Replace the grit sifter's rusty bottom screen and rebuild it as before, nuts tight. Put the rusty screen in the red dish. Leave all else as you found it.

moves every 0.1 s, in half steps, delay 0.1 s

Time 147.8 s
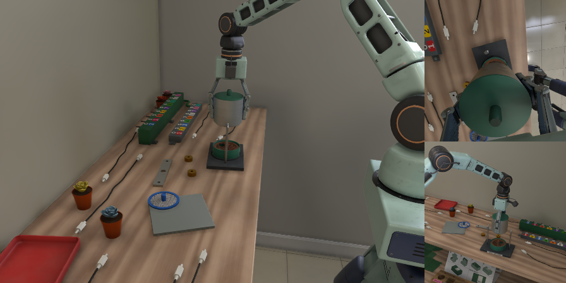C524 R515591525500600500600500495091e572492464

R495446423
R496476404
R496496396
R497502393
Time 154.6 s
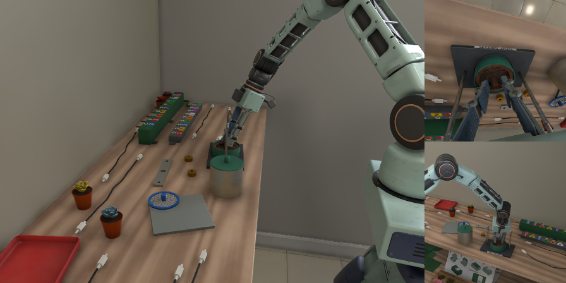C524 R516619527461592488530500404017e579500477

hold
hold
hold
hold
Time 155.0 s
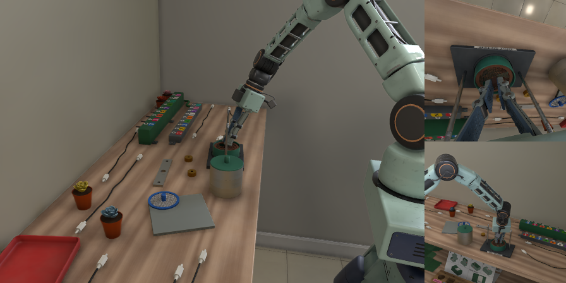C524 R516619527461591488530500404011e579500477

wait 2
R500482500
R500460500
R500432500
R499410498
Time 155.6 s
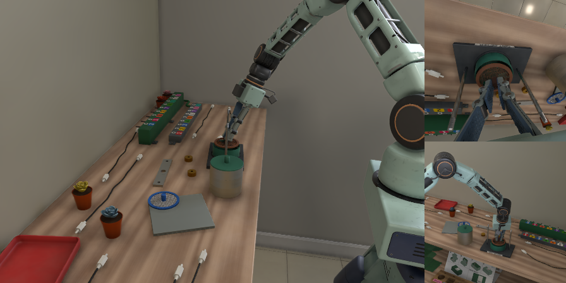C524 R516611527461591489529500404011e580496473

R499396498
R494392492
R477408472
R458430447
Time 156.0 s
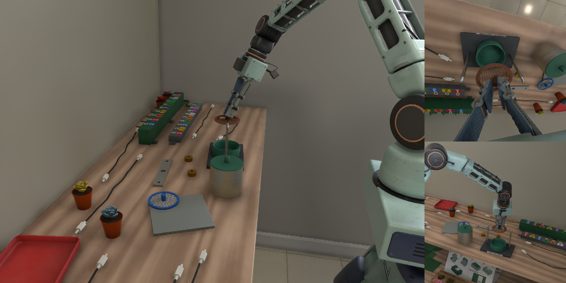C524 R514588524461591489529500404013e582487464

R443464425
R434488415
R432502413
R432508413
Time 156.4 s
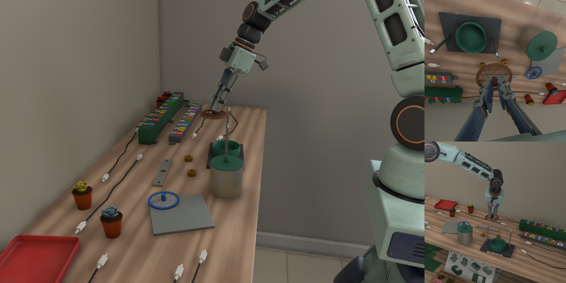C524 R501584507461592488529500404011e579482454

R432512413
R431516412
R432516413
R432518413
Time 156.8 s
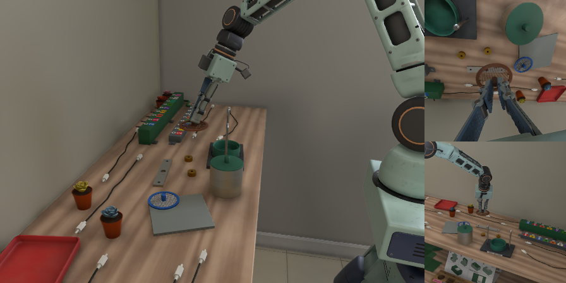C524 R486587487461591488529500404011e573481448

R435518413
R434518415
R432518413
R431520412
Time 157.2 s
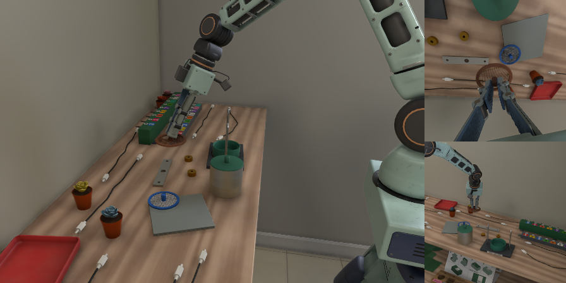C524 R471591468461591488529500404011e566483442

R434518415500500500500
R435518413
R434518415
R434520415
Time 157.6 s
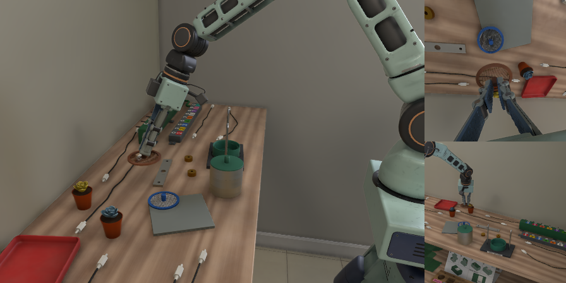C524 R457595449462592488529500404011e556486436

R431520412
R432518413
R432518413
R434518412
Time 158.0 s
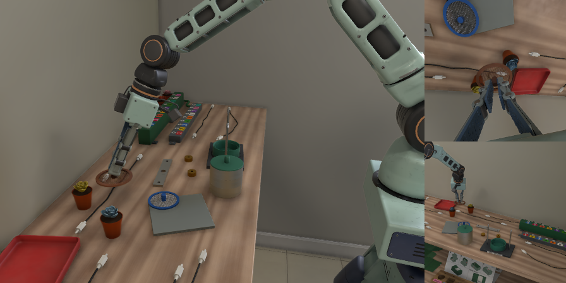C524 R442600430462592488530500404012e545493427

R434520415e452542446
R434518415
R432520413
R435524416
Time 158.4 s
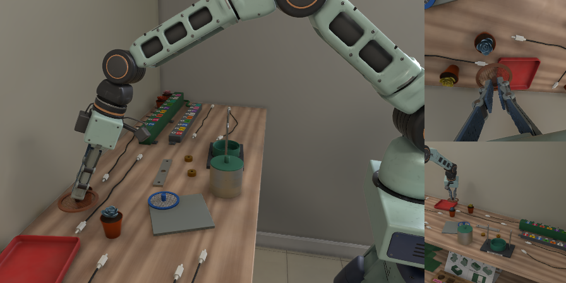C524 R427604411462592488530500404012e534504416

R434528415
R435532416
R448538434
R461542454
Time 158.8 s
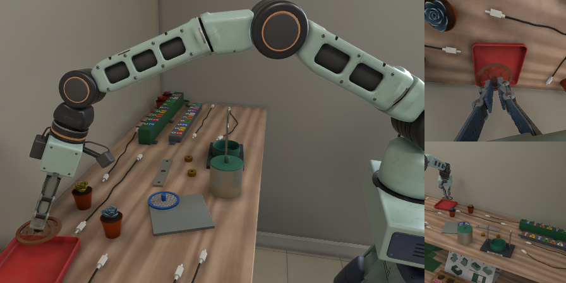C524 R414611394462592489529500404012e525521406

R481528477498500501500
R494508492
hold
hold
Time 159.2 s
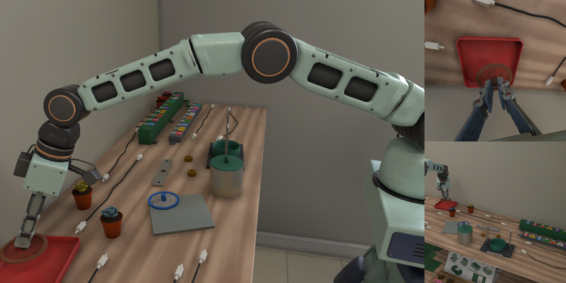C524 R411614390461591488529500404012e523526405

R503524503
R505548506
R505558506
R507550505
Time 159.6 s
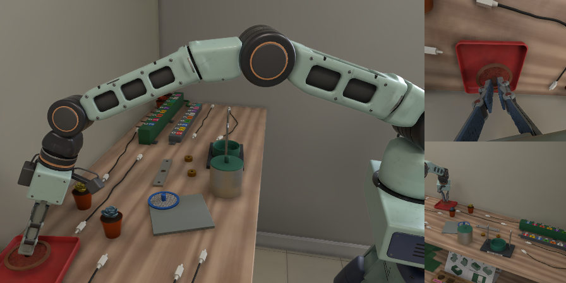C524 R412623391461591488530500404012e522529405

R504538502
R501524502
hold
R501510502
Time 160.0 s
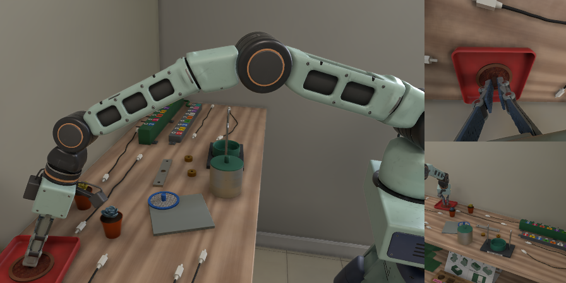C524 R412627391461591488530500404012e521531405

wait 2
R501506502502500499522
R501502502
R501500502
hold
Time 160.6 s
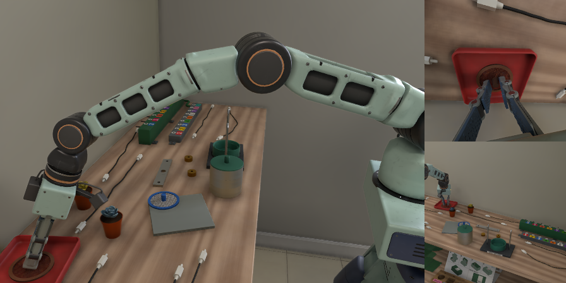C524 R412628392461591488530500404033e521531405

hold
hold
R507470505500498497500
R514440514500494497500
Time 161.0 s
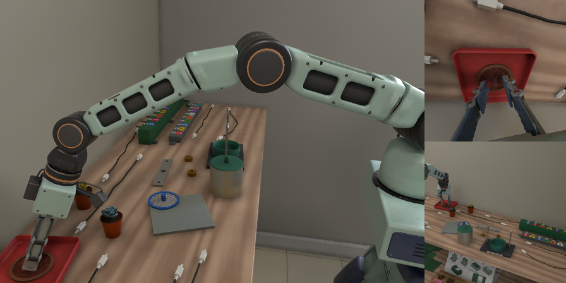C524 R413626392462592488530500405034e521529405

R532428536501488494500
R552438553504482489500
R561448564505478488500
R568458568507474486500
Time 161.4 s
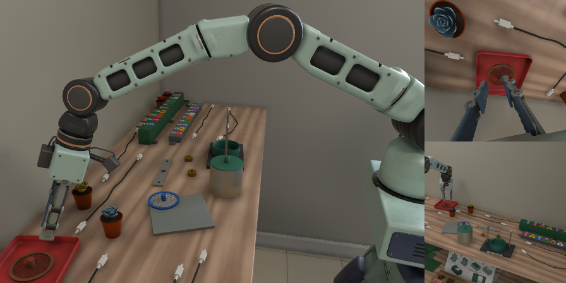C524 R423612402469594486541501409034e527515413

R572468573506474485500
R572478573506474485500
R573488575507474486500
R573498577510474487500
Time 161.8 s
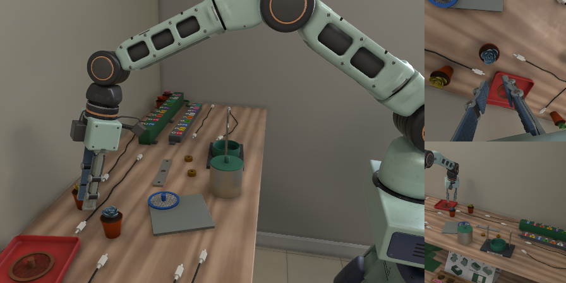C524 R438606418481597486558500419034e533506422

R574504579510474487500
R575508578510474487500
R574512576509474489500
R571516576511474491500e520480517
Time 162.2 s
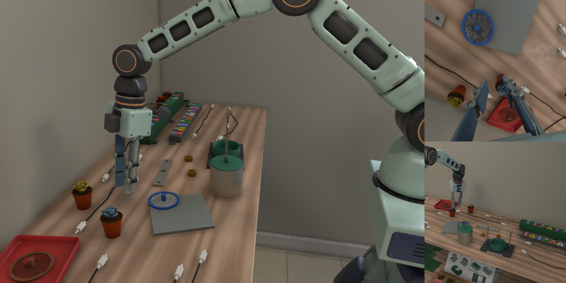C524 R454608435491599491573500432034e539500430

R571522576512474490500
R568526571512476490500
R556532560511480491500
R544532547508484494500
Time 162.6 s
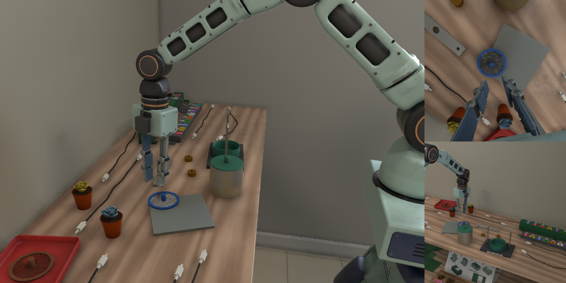C524 R469614451499600498584500446034e542498433

R522520523
hold
hold
hold
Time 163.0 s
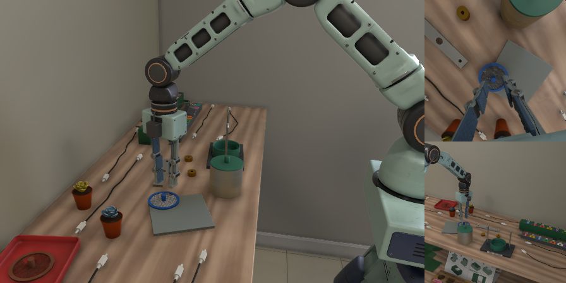C524 R472616454500600500586500449034e542498434

hold
R494522499
R490546501
R492556499
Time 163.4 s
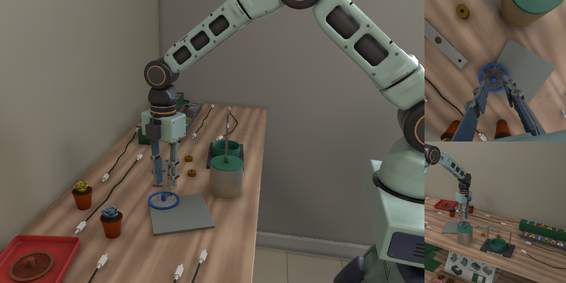C524 R470621454500600500586500449034e540501435

R497546500
R500526500
hold
R500500500
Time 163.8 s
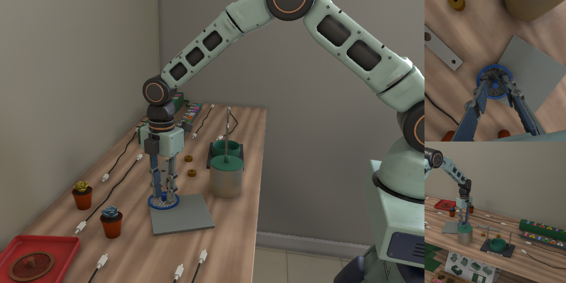C524 R470627454500600500586500449034e537504436

R500500500500500500473
hold
hold
hold
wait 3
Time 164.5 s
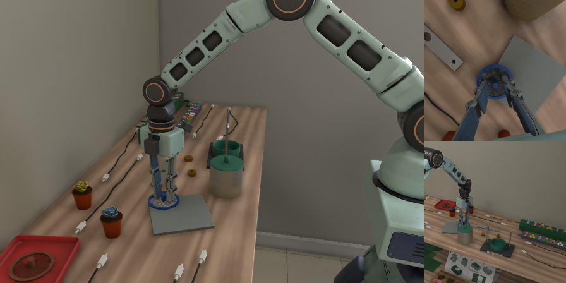C524 R470627454500600500586500449020e537504436

hold
hold
hold
hold
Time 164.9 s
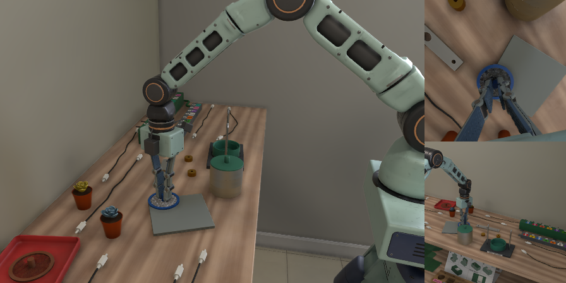C524 R470627454500600500586500449012e537504436

hold
R504472507
R511442517501498502500
R525426536500494500500
R535430554500492500500
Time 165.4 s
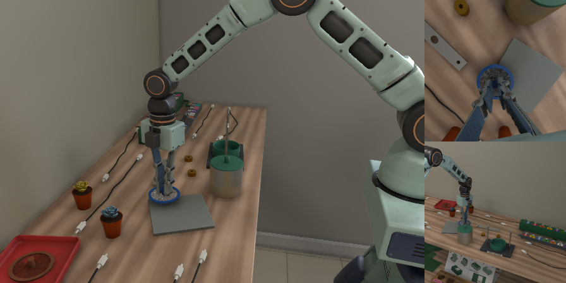C524 R472619456499600500586501450012e543498436

R538434567499492498500
R543438571499490498500
R545440572500490500500
R545442572502490499500
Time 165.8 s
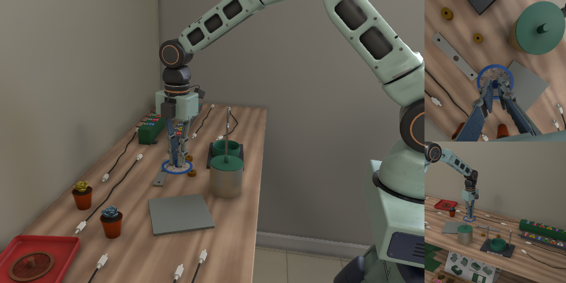C524 R481605471500600500590500456012e553491442

R545444572502490499500
R544446575500490500500
R546448576500492500500
R546454576500492500500
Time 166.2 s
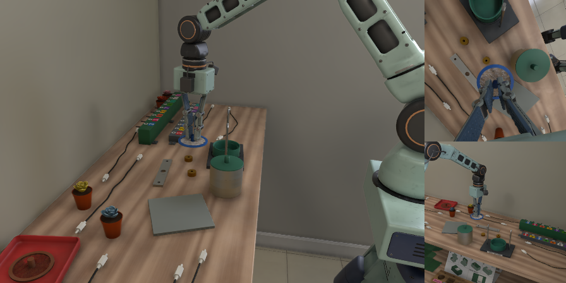C524 R491593487499600500593500463012e561487447

R547462578502490499500
R552470584502490499500
R553482586500490500500
R553496586500490500500
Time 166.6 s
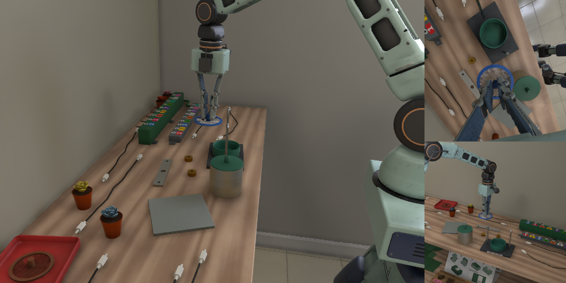C524 R502585505500600500595500469012e567487453

R552506587500492500500
R550518581500492500500
R540548566502494499500
R526576543502496499500
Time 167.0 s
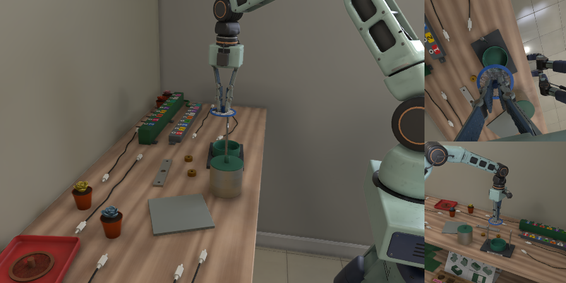C524 R513588523500600499597500476012e569492463

R511594519
R503598503e479528518
R500588497
R499570498
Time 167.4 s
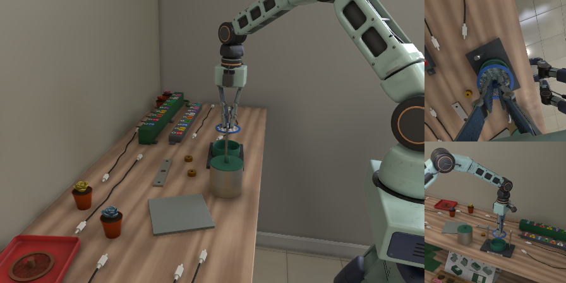C524 R515608527501600499597499477012e565499468

R501538502
hold
hold
hold
